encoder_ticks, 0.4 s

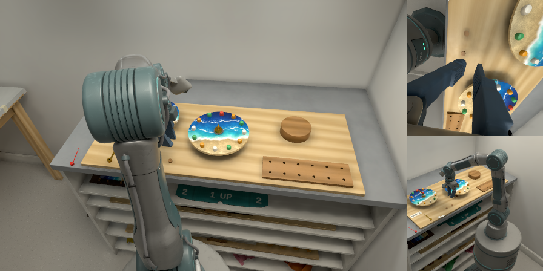R joints -19 4 119 -6 54 114, 435 118 107, 8 -7 -99, 100 -1 8, 20. Torso joints 49. Base. Camera -201 -171 789, 68 19 -71, 21 -98 -5
1829,2097,3402,1976,2657,3343,20,49,0,0,2048

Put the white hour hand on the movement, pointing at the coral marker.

1598,2052,3488,1864,2558,3671,20,49,0,0,2048
